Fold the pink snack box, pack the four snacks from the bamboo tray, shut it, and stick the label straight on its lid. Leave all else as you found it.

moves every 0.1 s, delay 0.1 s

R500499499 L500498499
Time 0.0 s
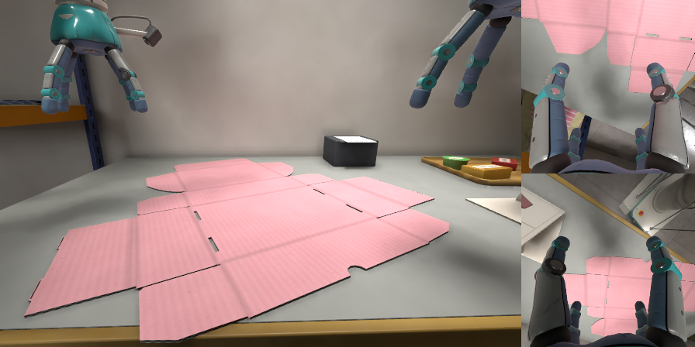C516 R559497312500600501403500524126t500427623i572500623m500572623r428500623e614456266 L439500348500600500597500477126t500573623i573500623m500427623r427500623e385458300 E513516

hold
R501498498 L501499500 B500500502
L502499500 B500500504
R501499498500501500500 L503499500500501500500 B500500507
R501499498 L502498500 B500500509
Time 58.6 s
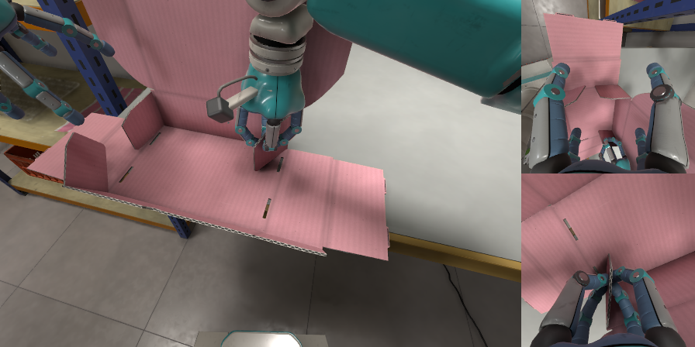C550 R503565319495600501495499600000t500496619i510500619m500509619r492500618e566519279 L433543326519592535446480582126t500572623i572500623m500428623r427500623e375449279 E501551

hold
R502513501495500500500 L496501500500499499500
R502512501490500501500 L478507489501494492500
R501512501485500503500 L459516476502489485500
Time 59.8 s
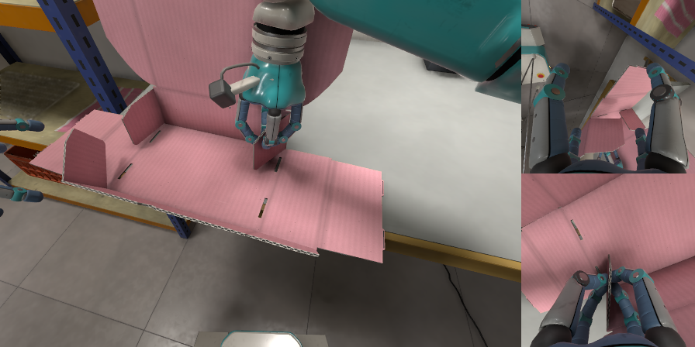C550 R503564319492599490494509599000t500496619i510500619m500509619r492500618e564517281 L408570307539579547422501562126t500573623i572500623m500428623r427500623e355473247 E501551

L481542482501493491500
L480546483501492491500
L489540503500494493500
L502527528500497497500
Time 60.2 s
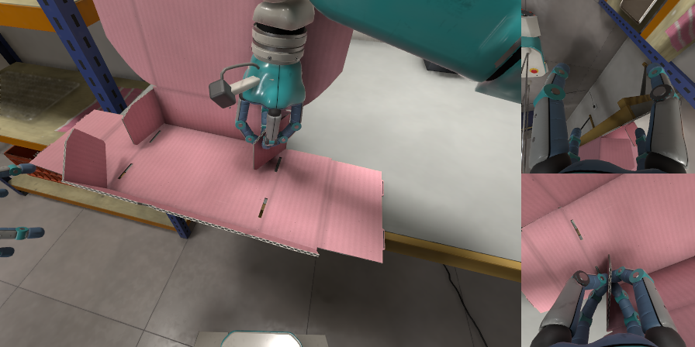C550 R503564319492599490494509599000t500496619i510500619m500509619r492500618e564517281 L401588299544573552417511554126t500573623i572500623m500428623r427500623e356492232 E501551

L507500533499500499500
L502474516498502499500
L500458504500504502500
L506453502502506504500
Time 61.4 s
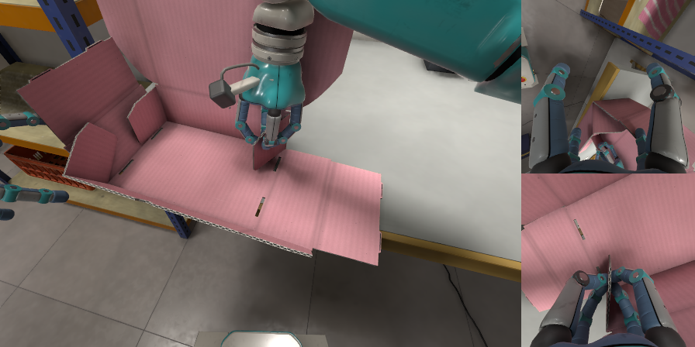C550 R503564319492599490494510599000t500495619i510500620m500509619r492500618e564517281 L422562302521577560416483551126t500572623i572500623m500428623r427500623e356481245 E501551

L519491514497503506500
L513492528496511503500
L512495534497521502500r500500499
L514499532498529502500
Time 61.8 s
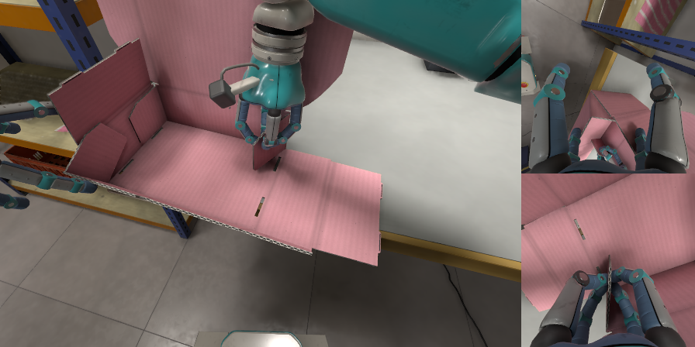C550 R503564319492599490494510599000t500495619i510500620m500509619r492500618e564517281 L431558307515581557419477554126t500572623i572500623m500428623r426500624e360485255 E501551

L513503524492527503500
L510507516485521504500
L506508510482511506500m500501501
L502507506483503508500
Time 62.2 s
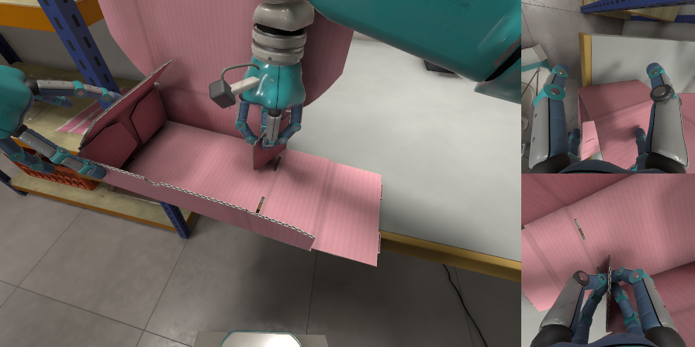C550 R503564319492599490494510599000t500495619i510500620m500509619r492500618e564517281 L436559317530587538445483582126t500573623i572500623m500426623r426500622e365476267 E501551

L500505503483500509500
L499503503481501510500m500502501r503500502
L499498505476502512500r505500503
L500492509471503513500r506500503
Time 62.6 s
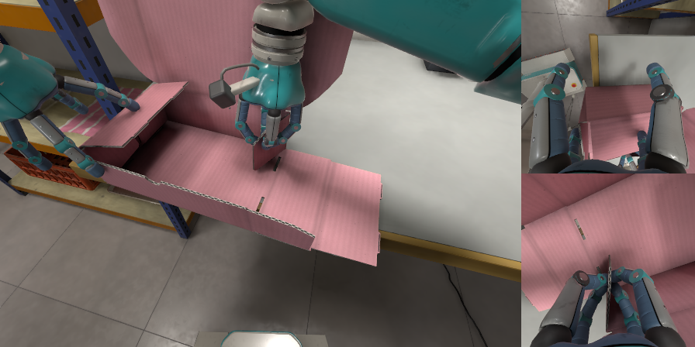C550 R503564319492599490494510599001t500495619i510500620m500509619r492500618e564517281 L436560318522597515449498586126t500573623i572500623m500427623r422500621e372471278 E501551

L507495517480503510500r507500503
L515504526496501508500m500500499r506500503
L516514520507500511500r504500502
R499500501500500500500 L497499498499500499500m500499500
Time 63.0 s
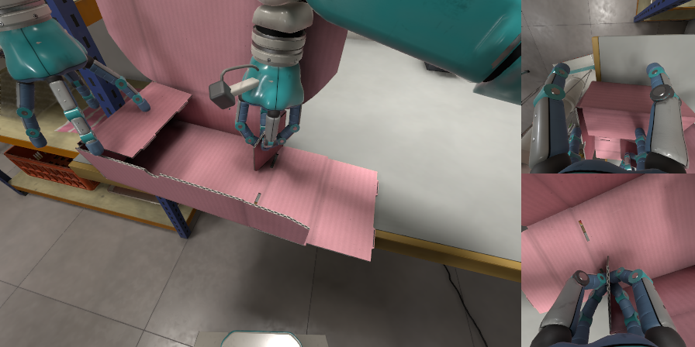C550 R502565319491599489493510599002t500495620i509500619m500510619r493500618e564517280 L439557324509599491452512587126t500573623i572500623m500428624r428500624e385470289 E501551

R500499500 Lm500499500r501500500
hold
hold
hold
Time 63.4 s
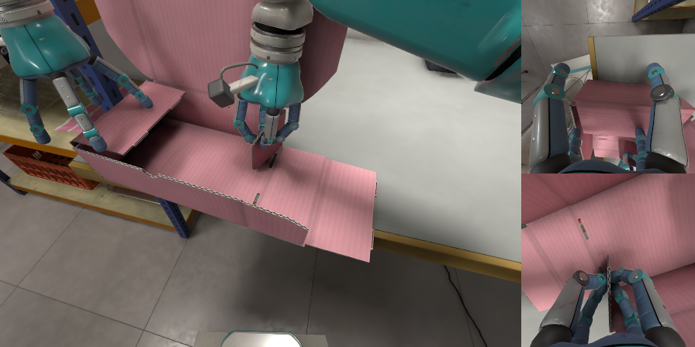C551 R502564319491599490493509599001t500495619i509500619m500510619r493500618e565517280 L439557323511599491452514587126t500572623i572500623m500427623r427500623e384470288 E501551

hold
R501506500 L501499504495498500500
R501509500 L505498508492494499500
R501509500 L508500504493488497500
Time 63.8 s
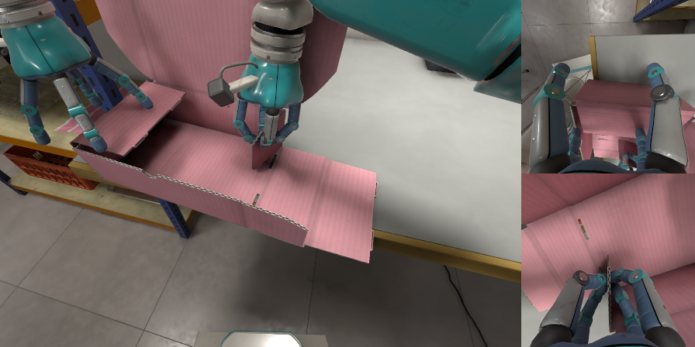C551 R502564319490599490493510599001t500495619i509500619m500510619r493500618e564517280 L439557324511599488451516586126t500572623i572500623m500427623r428500623e385471289 E501551

L510503496497482494500
L516507489503473490500r499500500
L522509486506466489500e484504487
R502508501 L524506491504465492500r498500499e493502494
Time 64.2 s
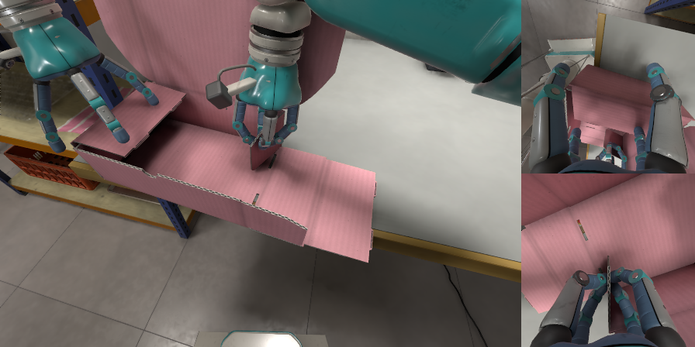C551 R502565319490599491494509599001t500495619i509500620m500510619r493500618e564517280 L445558323524597489433524570126t500572623i572500623m500427623r430500624e383473287 E501551

L523500499499470495500e503502502
L516499503495483492500r499500499
L508500505494495488500r498500499
L502501504496500490500
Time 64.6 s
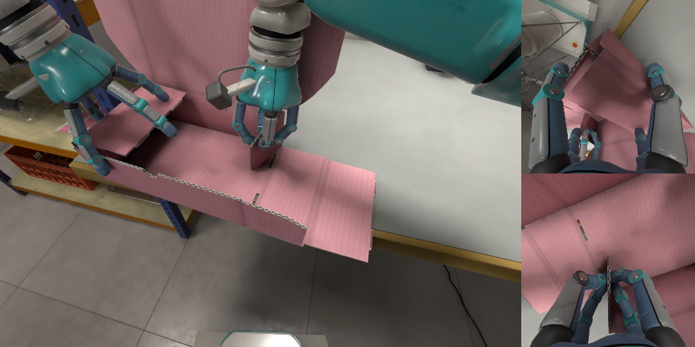C550 R501565320490599491494509599001t500495619i509500620m500510619r493500618e564517280 L454559321536593503413532538126t500572623i574500623m500427623r428500623e381475286 E501551

hold
hold
Li497500502
hold
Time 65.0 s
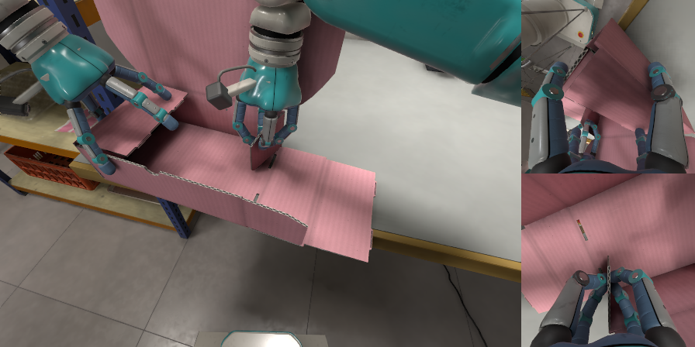C550 R502565320490599491494509599001t500495619i509500620m500510619r493500618e564517280 L454560322544590500416541537126t500574623i574500622m500427623r428500623e380477284 E501551

R501509500 L501500502499501497500t500498501
R500510500 L502500502498501495500i496500502
L501503502495501496500t500497501r499500500
L500505503491501497500i496500501
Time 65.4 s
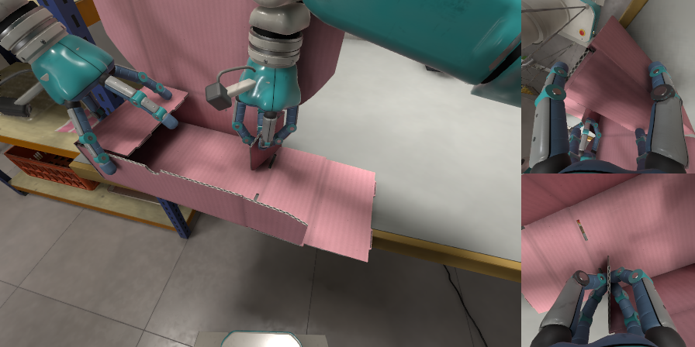C550 R501565320491599491494508599001t500495619i509500620m500510619r493500618e564517280 L455559322547588498418544537126t500575622i574500623m500427623r427500623e379479284 E501551

R500509500 L499507503489501497500t500495502i496500501r499500500
L497508502488501495500
L495510503488501491500
L494511504489501488500t500494502
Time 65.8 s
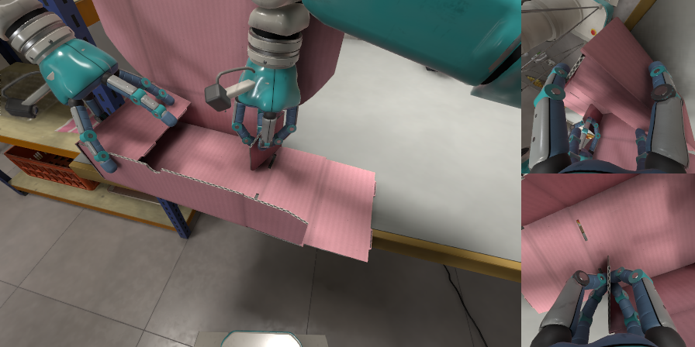C550 R501565320491599492494508600001t500495619i509500620m500510619r493500618e564517280 L454561322551585486421552531126t500575622i572500623m500427623r426500623e382483284 E501551

L495508503493501491500
Lr501500501
Lt500493503
Li494500503
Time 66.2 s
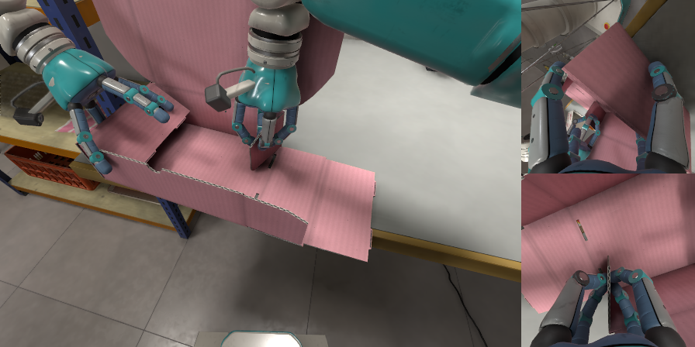C550 R501565320491599492494508600001t500495619i509500620m500510619r493500618e563517280 L453563323559577478427563526126t500575622i575500622m500427623r426500623e383489283 E501551

L498503501499502501500t500493503r502500501
L493500500497512511500t500492503i493500503
L486496500497524522500e526478526
L482496505506535526500t500497501i494500503r504500501e530473528
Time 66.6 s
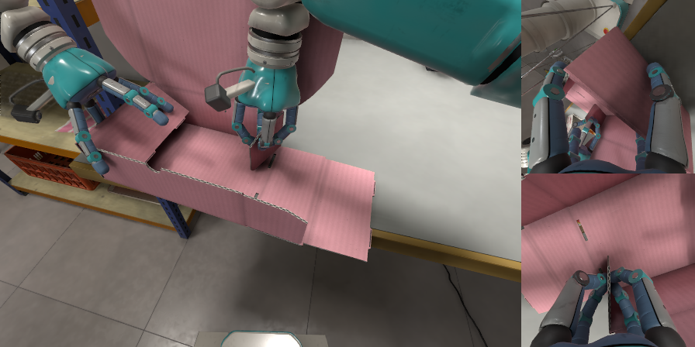C550 R501565320491599492494508600001t500495619i509500620m500510619r493500618e563517280 L452563322552581474425558530126t500571624i573500623m500427623r425500623e385487285 E501551

L481500512518541526500t500504499i498500501r506500502e526475522
L483504522530542522500t500505498i501500499e516477514
L487506528535538518500i501500499r507500502
L492506520525524514500t500502499i503500499
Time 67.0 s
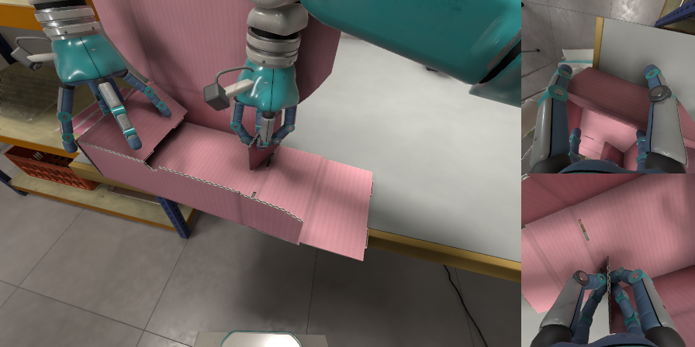C551 R501565320490599491493508599001t500495619i509500620m500510619r493500618e563517280 L443563327504598481440517578126t500570624i569500625m500427623r426500623e395476294 E501551

L497506509512509512500i503500499r504500501
L498506504505501510500t500501500
L498507502503499509500
L498509504503499509500r501500501
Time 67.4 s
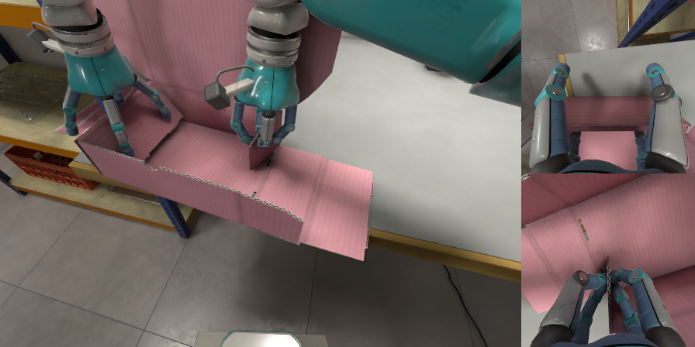C551 R501565320490599491493508599001t500495619i509500620m500510619r493500618e563517280 L441565333484599507459487591126t500572623i572500623m500427623r430500623e398474296 E501551

L500512507502499508500
L502514509r500500501
L504515508499499500500
L503513505
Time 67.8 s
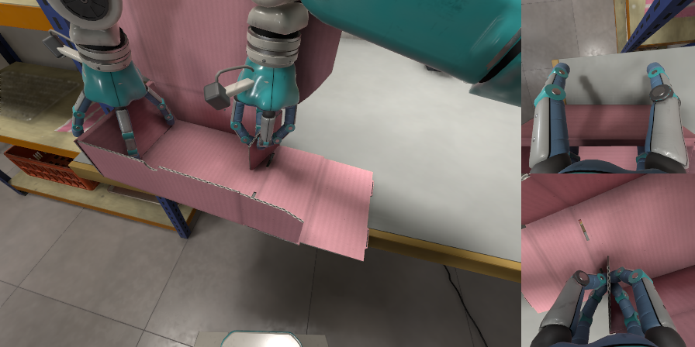C551 R501565320490599491493508599001t500495619i509500620m500510619r493500618e563517280 L441570336474596510461481590126t500573623i573500623m500427623r428500623e405477298 E501551

L501512502500500499500
hold
L499512500m500502501r499500500
Lr499500499
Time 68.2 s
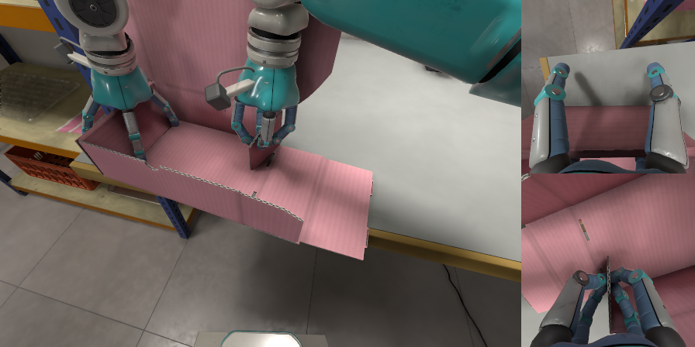C550 R501565320490599491493508599002t500495619i509500620m500510619r493500618e563517281 L442572338478597509461483590126t500573623i573500623m500426622r429500624e405479299 E501551

Lm500503501r498500499
R502508499t500524479i468500469m500467469r530500472
R502504499499498499500t500508496i482500488m500481489r515500491 L499511500m500504502r498500499
R502500499500494498500t500467510i525500509m500524509r472500511 L498512502r497500499
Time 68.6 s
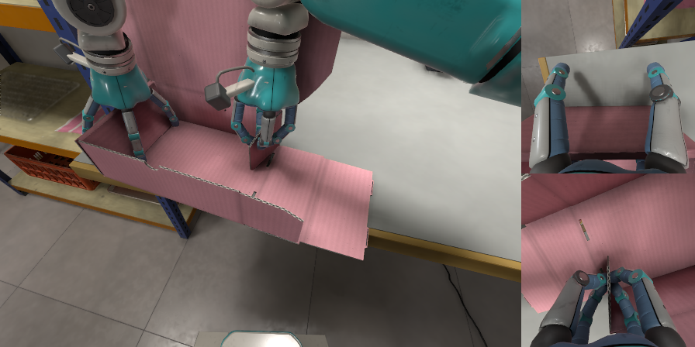C550 R501565320490599491493508599002t500495619i509500620m500510619r493500618e563517281 L442572338479597509461483591126t500573623i573500623m500425622r429500624e405479298 E501551

R503499498502492498500t500440506i560500505m500557506r443500508 Lm500505502
R503500498503490498500t500436502i565500501m500564502r431500502 Lr497500499
R505500499504489498500t500455494i550500495m500550495r449500495 Lm500508503
R506497500505488499500t500481494i522500494m500528492r476500494
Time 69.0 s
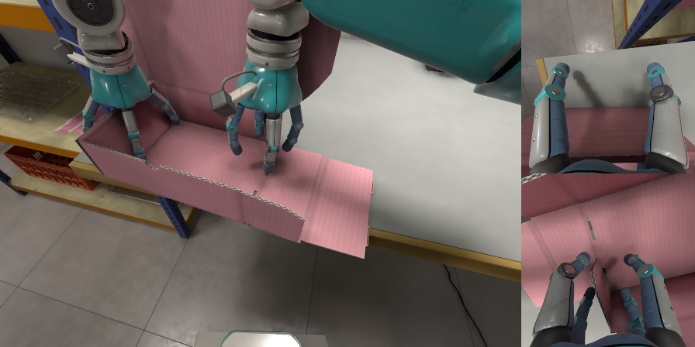C550 R502565319494600494482505598090t500446628i551500629m500549629r451500629e565517281 L442572338480598509461484591126t500573623i573500623m500423621r428500623e405480298 E501551

R505493499503488500500t500494498m500514495 Lm500510504
R506487500501489500500i501500500m500512496r499500500 Lm500511504
R505478501500489500500m500509496 Lm500512505r498500499
R505472501501489500500
